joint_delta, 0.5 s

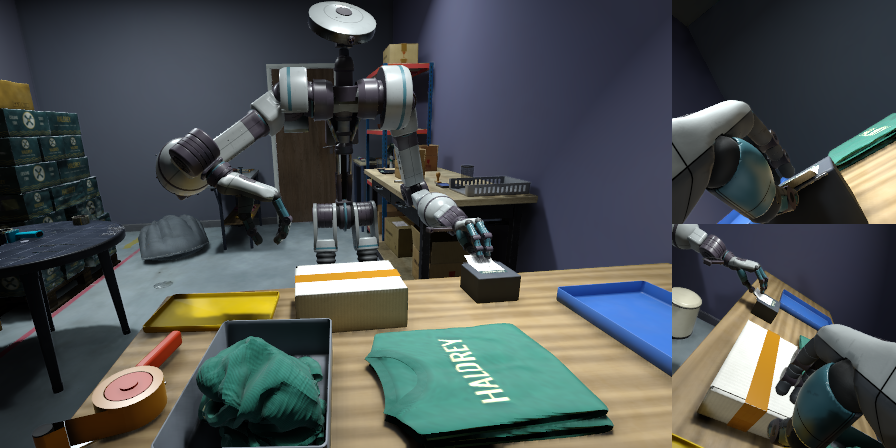R joints 42 50 -27 99 95 -80 -55, 609 -263 222, 1 14 -99, 13 98 14, 30, tips 21 33 153, 30 83 154, 6 83 155. L joints -23 16 9 121 -23 -2 42, 490 339 92, 79 1 -61, -61 -1 -79, 11, tips 22 -41 154, 30 -73 155, 6 -72 155. Torso joints 562. Base. Camera 1473 -172 473, -96 8 -26, 9 100 -3

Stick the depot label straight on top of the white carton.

R500500500500500500500499t500500499i500500500m500501500 L495502502507502497501489t499492500i500508500m500508500 B500500500
